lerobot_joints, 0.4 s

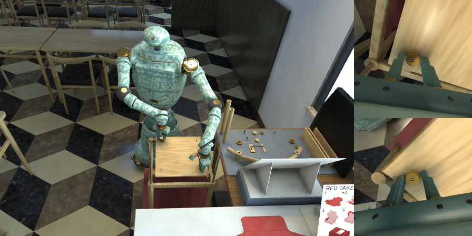R joints 78 -14 -103 67 98 -90 123, 406 133 745, 1 0 -100, 18 98 0, 34. L joints 66 45 -64 54 98 -91 149, 566 446 746, 0 -1 -100, -89 -45 0, 34. Torso joints 276. Base. Camera 1570 494 1976, -75 -17 -65, -26 97 5
{"right_j1.pos": 77.5, "right_j2.pos": -13.7, "right_j3.pos": -102.8, "right_j4.pos": 66.8, "right_j5.pos": 98.2, "right_j6.pos": -89.9, "right_j7.pos": 122.6, "right_grip.pos": 31, "left_j1.pos": 65.7, "left_j2.pos": 45.3, "left_j3.pos": -64.0, "left_j4.pos": 53.6, "left_j5.pos": 98.0, "left_j6.pos": -91.1, "left_j7.pos": 148.7, "left_grip.pos": 31, "t1.pos": 276.5, "forward.pos": 0.0, "left.pos": 0.0, "turn_left.pos": 0.0}

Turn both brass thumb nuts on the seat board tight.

{"right_j1.pos": 75.5, "right_j2.pos": -13.2, "right_j3.pos": -100.2, "right_j4.pos": 66.7, "right_j5.pos": 96.4, "right_j6.pos": -92.1, "right_j7.pos": 73.3, "right_grip.pos": 31, "left_j1.pos": 65.2, "left_j2.pos": 45.1, "left_j3.pos": -63.1, "left_j4.pos": 53.6, "left_j5.pos": 97.4, "left_j6.pos": -91.1, "left_j7.pos": 118.8, "left_grip.pos": 3, "t1.pos": 276.3, "forward.pos": 0.1, "left.pos": 0.0, "turn_left.pos": 0.0}
